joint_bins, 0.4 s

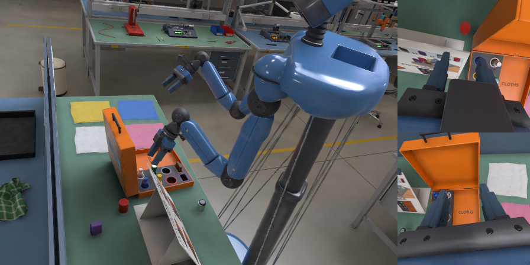R joints -3 26 107 44 -98 139, 609 -36 1251, 35 71 -61, 90 -44 1, 53. L joints 1 -3 129 -21 -110 43, 431 297 1101, 24 35 -91, 81 -58 0, 48. Torso joints 843. Base. Camera -118 1185 1978, 32 -76 -56, -85 -49 18

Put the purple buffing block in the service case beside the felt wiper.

128 128 128 128 128 128 145 182 146 107 155 132 92 122 128 128 128 128
